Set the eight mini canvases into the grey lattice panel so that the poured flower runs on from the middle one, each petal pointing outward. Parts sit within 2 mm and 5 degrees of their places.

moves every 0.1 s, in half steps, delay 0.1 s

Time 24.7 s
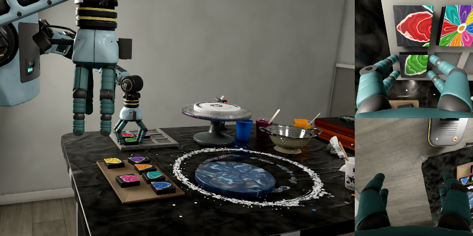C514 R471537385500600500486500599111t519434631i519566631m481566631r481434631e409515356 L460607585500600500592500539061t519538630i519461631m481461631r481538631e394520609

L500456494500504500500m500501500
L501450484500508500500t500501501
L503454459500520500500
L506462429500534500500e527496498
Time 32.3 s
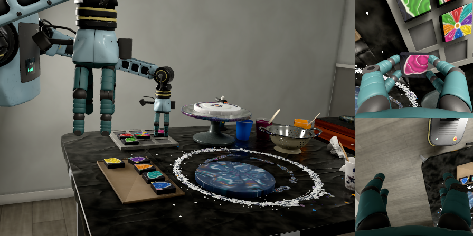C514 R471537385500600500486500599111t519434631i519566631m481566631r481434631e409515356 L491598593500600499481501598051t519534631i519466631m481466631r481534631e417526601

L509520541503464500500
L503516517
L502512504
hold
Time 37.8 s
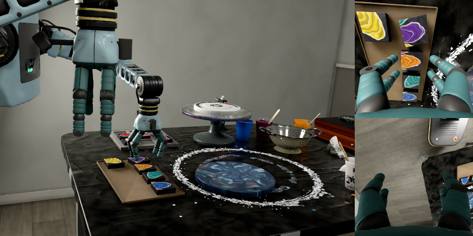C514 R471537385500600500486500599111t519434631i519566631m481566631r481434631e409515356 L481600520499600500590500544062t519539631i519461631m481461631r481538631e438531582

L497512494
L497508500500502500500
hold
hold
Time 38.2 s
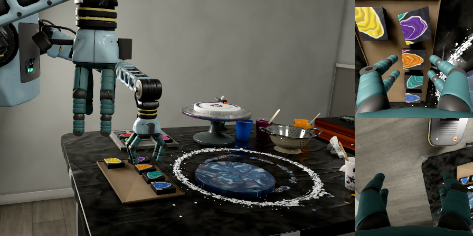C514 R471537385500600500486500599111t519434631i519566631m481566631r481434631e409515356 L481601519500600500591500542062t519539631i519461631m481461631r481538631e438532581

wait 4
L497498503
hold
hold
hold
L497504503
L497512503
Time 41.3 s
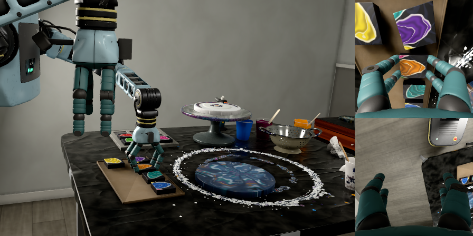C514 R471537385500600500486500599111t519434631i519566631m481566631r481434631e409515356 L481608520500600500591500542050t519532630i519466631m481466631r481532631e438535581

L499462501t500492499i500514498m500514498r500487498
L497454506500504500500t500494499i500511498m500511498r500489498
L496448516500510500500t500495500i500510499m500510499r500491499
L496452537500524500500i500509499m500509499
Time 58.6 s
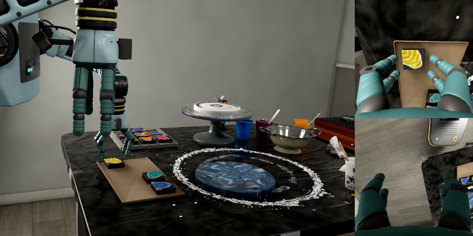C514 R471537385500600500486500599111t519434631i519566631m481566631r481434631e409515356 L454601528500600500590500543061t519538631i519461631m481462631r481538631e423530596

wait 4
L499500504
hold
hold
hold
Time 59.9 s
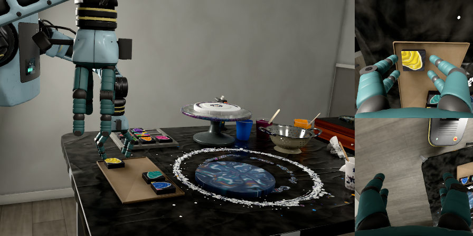C514 R471537385500600500486500599111t519434631i519566631m481566631r481434631e409515356 L454603528500600500590500543061t519538631i519461631m481462631r481538631e423531596

L496526502
L496526502
L499520501
L499514501
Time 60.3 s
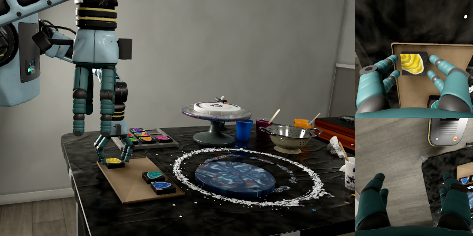C514 R471537385500600500486500599111t519434631i519566631m481566631r481434631e409515356 L454607528499600500590500544061t519538631i519461631m481462631r481538631e423533595

L499508501
hold
hold
hold
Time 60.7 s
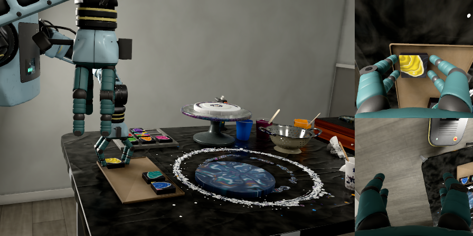C514 R471537385500600500486500599111t519434631i519566631m481566631r481434631e409515356 L454608528500600500590500544061t519538631i519461631m481462631r481538631e423533595

Lt500495500i500505500m500505500r500495500
hold
Lt500495500i500505500r500495500
Lt500495499i500508499m500509499r500492499
Lt500485497i500523495m500523495r500477495
Lt500477494i500535489m500535489r500466489
Lt500481496i500529492m500529492r500471492
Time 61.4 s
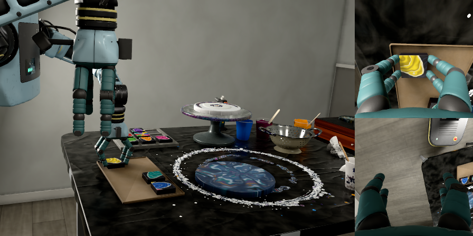C514 R471537385500600500486500599111t519434631i519566631m481566631r481434631e409515356 L454608528500600500590500544051t519533630i519466631m481467631r481533631e423533595

L497494500t500486497i500524494m500524494r500477494
L497484500t500489498i500519496m500519496r500482496
L499470501t500491499i500515497m500515497r500485497
L500458503t500493499i500513498m500513498r500487498
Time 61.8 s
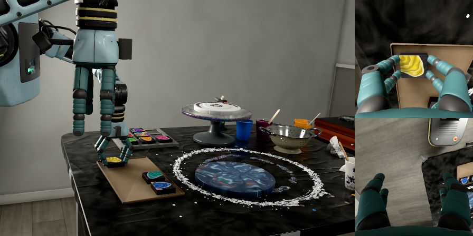C514 R471537385500600500486500599111t519434631i519566631m481566631r481434631e409515356 L454606528500600500590500544050t519533630i519466631m481467631r481533631e423532595

L502450513500496500500i500512498m500512498r500488498
L505448527500490500500
L510458556500476500500m500513498
L519468588500464500500
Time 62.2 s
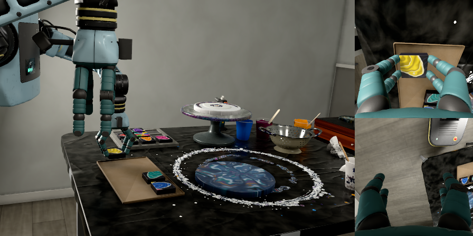C514 R471537385500600500486500599111t519434631i519566631m481566631r481434631e409515356 L455598532500600500588500548051t519533630i519466631m481466631r481534631e420529598

L526482622500450500500
L534490649500438500500
L536496667500432500500
L537498674500428500500
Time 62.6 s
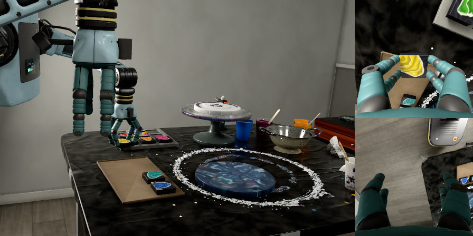C514 R471537385500600500486500599111t519434631i519566631m481566631r481434631e409515356 L460596553499600499568501573051t519533630i519466631m481466631r481534631e407523605

L537500677501426499500
L537500677503426500500
L539500676503426500500
L539498676503426500500e492488503
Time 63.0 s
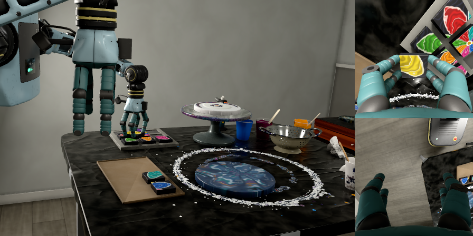C514 R471537385500600500486500599111t519434631i519566631m481566631r481434631e409515356 L467596582499600499533501594051t519533630i519466631m481466631r481534631e398520608

L539500676501426499500e506494500
L539500676501426499500e520498496
L537506671501428499500e535506492
L537510663503432500500
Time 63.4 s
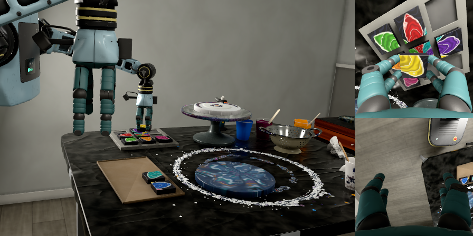C514 R471537385500600500486500599111t519434631i519566631m481566631r481434631e409515356 L473596611500600498492502600051t519533630i519466631m481466631r481534631e400520608

L530516638503442500500
L525520608503454500500
L517522570504470498500
L509522541504482498500
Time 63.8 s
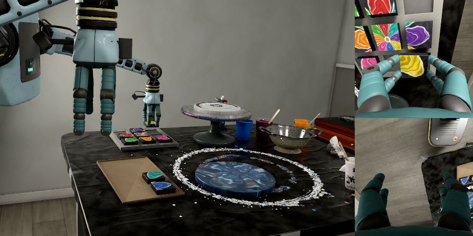C514 R471537385500600500486500599111t519434631i519566631m481566631r481434631e409515356 L477599631500600498464501593051t519533630i519466631m481466631r481534631e409523605

L503518517
L502512504
hold
hold
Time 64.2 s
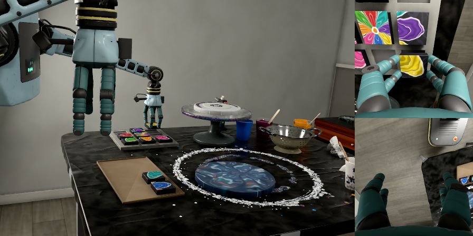C514 R471537385500600500486500599111t519434631i519566631m481566631r481434631e409515356 L478602633500600500461500592051t519533630i519466631m481466631r481534631e411524604

hold
L499500499
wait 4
L497498497
hold
hold
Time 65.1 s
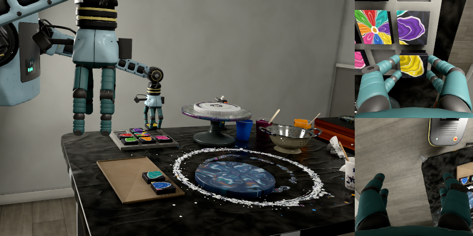C514 R471537385500600500486500599111t519434631i519566631m481566631r481434631e409515356 L478602633500600500461500592051t519533630i519466631m481466631r481534631e411524604

hold
L499504499
L499510499500502500500
L500518497
L499520499
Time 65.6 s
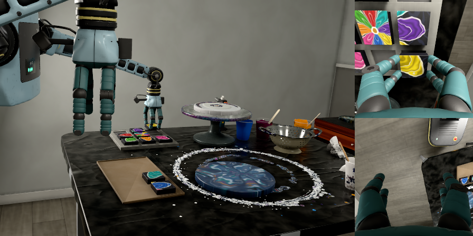C514 R471537385500600500486500599111t519434631i519566631m481566631r481434631e409515356 L478603633500600500462500592051t519533630i519466631m481466631r481534631e411525604

L500520500
L500516500
L500510500
L499506499
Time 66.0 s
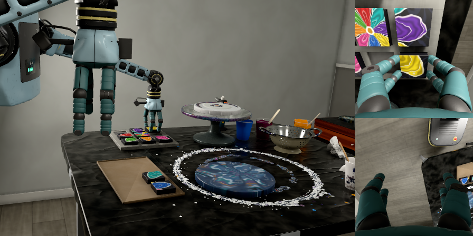C514 R471537385500600500486500599111t519434631i519566631m481566631r481434631e409515356 L478606633500600500462500592051t519533630i519466631m481466631r481534631e413526603

hold
hold
hold
L497500500t500494500i500510499m500510499r500490499
Lt500498500i500503500m500504500r500497500
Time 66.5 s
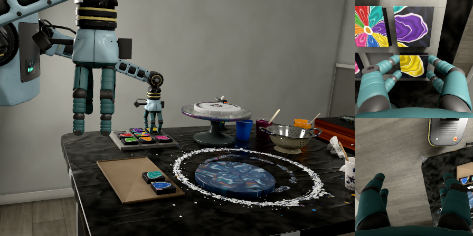C514 R471537385500600500486500599111t519434631i519566631m481566631r481434631e409515356 L478607632500600500462500592051t519534631i519466631m481466631r481534631e413526603

Lt500501500i500499500m500499500r500501500
Lt500503500i500497500m500497500r500503500
Lt500504500i500496500m500496500r500504500
L499500499
hold
Lr500502500
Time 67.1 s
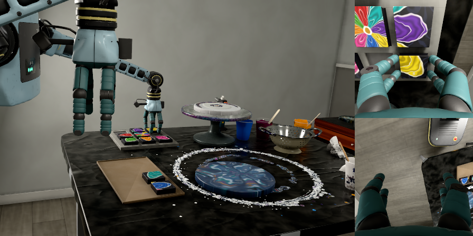C514 R471537385500600500486500599111t519434631i519566631m481566631r481434631e409515356 L478607632500600500462500592060t519538631i519462631m481462631r481538631e413526603

Lm500499500
L499492499
L497484500
L497470500
L499460499t500501500
L500452489500504500500
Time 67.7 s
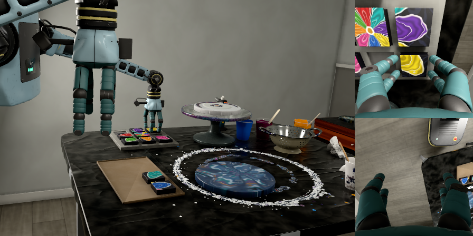C514 R471537385500600500486500599111t519434631i519566631m481566631r481434631e409515356 L478605632500600500462500592060t519538631i519462631m481462631r481539631e411525604

L502450474500508500500
L506458443500518500500
L510468413500526500500
L514482376500538500500
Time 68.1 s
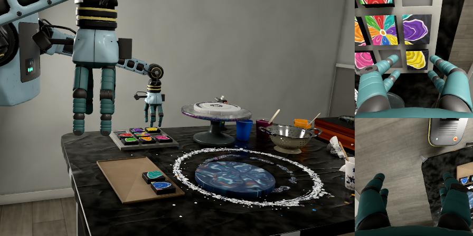C514 R471537385500600500486500599111t519434631i519566631m481566631r481434631e409515356 L479597627500600500467500595061t519539631i519462631m481462631r481539631e408522605

L516490351499546501500
L520496332499550501500
L519498324497552500500
L521498322497554500500e539504484
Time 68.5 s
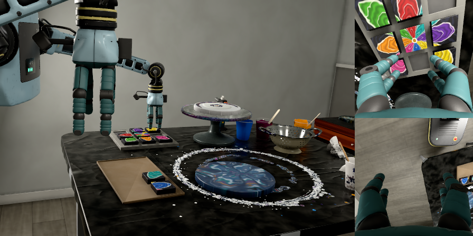C514 R471537385500600500486500599111t519434631i519566631m481566631r481434631e409515356 L482596604500600501491499600061t519539631i519461631m481462631r481539631e409522605

L519498324497554500500e554508477
L521498322497554500500e563506471
L519500321499554501500
L518500322500554500500
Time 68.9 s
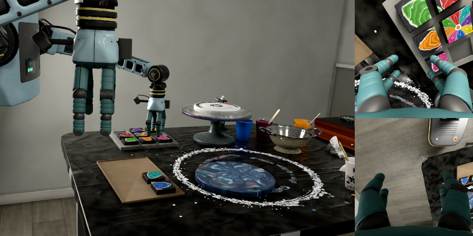C514 R471537385500600500486500599111t519434631i519566631m481566631r481434631e409515356 L486596575500600500521500598061t519539631i519461631m481462631r481539631e418523601

L518500322500554500500
L519498324499554499500
L519498324497554500500
L521498325497554500500
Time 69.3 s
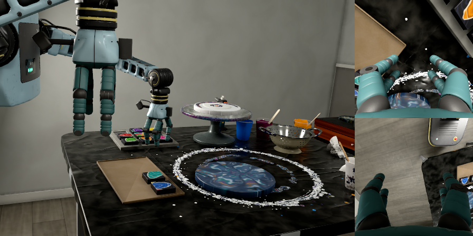C514 R471537385500600500486500599111t519434631i519566631m481566631r481434631e409515356 L489596546500600501550499587061t519539631i519461631m481462631r481539631e432526590

L519500324497554500500
L518500325499554499500
L518500325499552499500
L518504331499552499500
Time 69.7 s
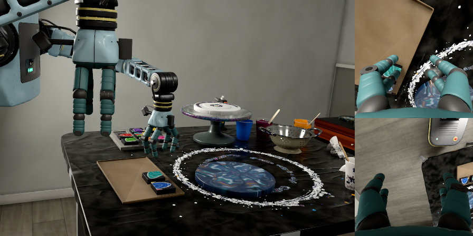C514 R471537385500600500486500599111t519434631i519566631m481566631r481434631e409515356 L493596518499600501574500568061t519539631i519461631m481462631r481539631e445529572

L518508339499548499500
L515516364499542499500
L510520392499534499500
L506522432499522499500
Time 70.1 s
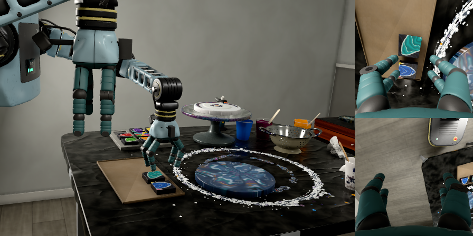C514 R471537385500600500486500599111t519434631i519566631m481566631r481434631e409515356 L496598492499600501589501546061t519539631i519461631m481462631r481539631e452530551

L503520462497512497500
L501516484
L501512496499502499500
hold
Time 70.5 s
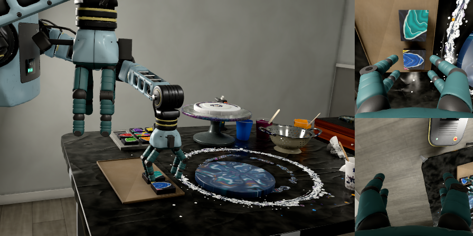C514 R471537385500600500486500599111t519434631i519566631m481566631r481434631e409515356 L497601485499600500592501539061t519539631i519461631m481462631r481539631e452532545

L499502501
hold
hold
hold
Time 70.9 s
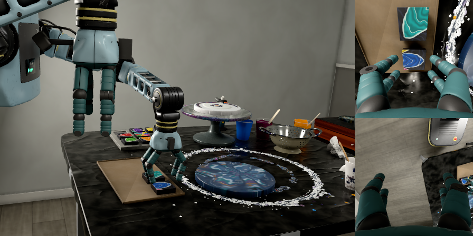C514 R471537385500600500486500599111t519434631i519566631m481566631r481434631e409515356 L497601485499600500592501539061t519539631i519461631m481462631r481539631e452532545

hold
hold
L497498503
hold
L499498504
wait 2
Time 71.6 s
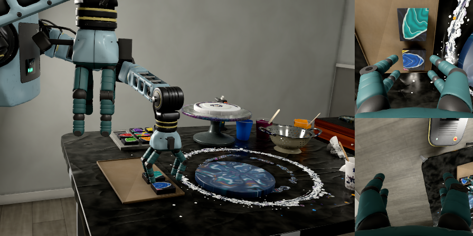C514 R471537385500600500486500599111t519434631i519566631m481566631r481434631e409515356 L497601485499600500592501539061t519539631i519461631m481462631r481539631e452532545

hold
L497504503
L497510503
L497520503
L496524502
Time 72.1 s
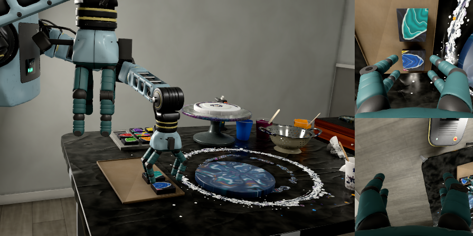C514 R471537385500600500486500599111t519434631i519566631m481566631r481434631e409515356 L497602485499600500592501539061t519539631i519461631m481462631r481539631e452532545

L496526502
L496526502
L497520503
L499514501
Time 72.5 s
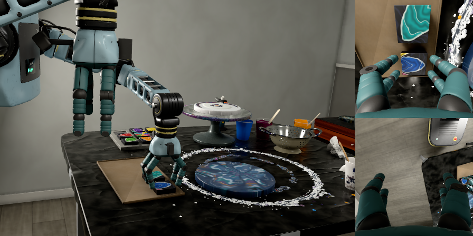C514 R471537385500600500486500599111t519434631i519566631m481566631r481434631e409515356 L497607485499600500592501539061t519539631i519461631m481462631r481539631e451534544

hold
L499504501
hold
hold
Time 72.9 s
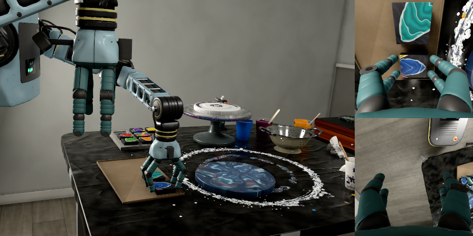C514 R471537385500600500486500599111t519434631i519566631m481566631r481434631e409515356 L497608485499600500592501539061t519539631i519461631m481462631r481539631e451535544

hold
Lt500495500i500505500m500505500r500495500
hold
Lt500495500i500505500m500505500r500495500
Lt500497500i500505500m500505500r500495500
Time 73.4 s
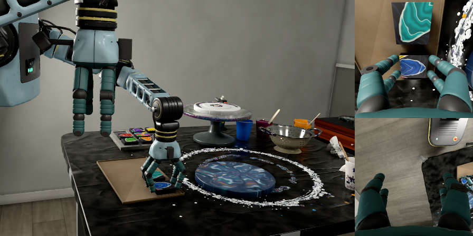C514 R471537385500600500486500599111t519434631i519566631m481566631r481434631e409515356 L497608485499600500592501539054t519535631i519465631m481465631r481535631e451535544

Lt500489499i500518497m500518497r500482497
Lt500481496i500529492m500529492r500471492
L499496501t500481496i500529492m500529492r500471492
L499490501t500485497i500524494m500523494r500476494
L499482501t500489498i500518496m500518496r500482496
L497470503t500492498i500515497m500514497r500486497
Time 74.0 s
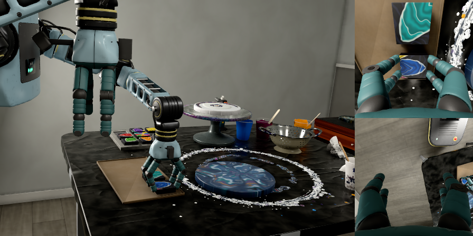C514 R471537385500600500486500599111t519434631i519566631m481566631r481434631e409515356 L497607485499600500592501539050t519533631i519467631m481467631r481533631e451534544

L497458503t500493499i500512498m500512498r500488498
L496450513t500494499i500511498m500511498r500489498
L495450526
L492456555t500493499i500512498r500488498
